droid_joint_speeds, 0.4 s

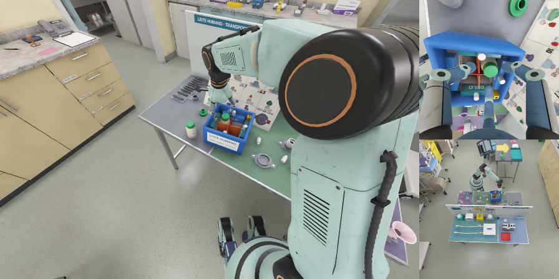R joints -18 20 84 -14 62 71, 525 130 150, 13 -12 -98, 67 -72 18, 55, tips 0 -36 147, 31 18 147, -31 17 147. Torso joints 174. Base. Head -3 55. Camera 51 206 593, 57 -3 -82, -5 -100 0

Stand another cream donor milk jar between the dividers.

[-0.31, 0.28, -0.51, 0.24, 0.41, 0.69, 0.60, 0.000, 0.000, 0.000, 0.003, 0.001, 0.000, -0.001, 0.002, 0.001, 0.000, 0.000, 0.000, 0.000, 0.00, 0.00]
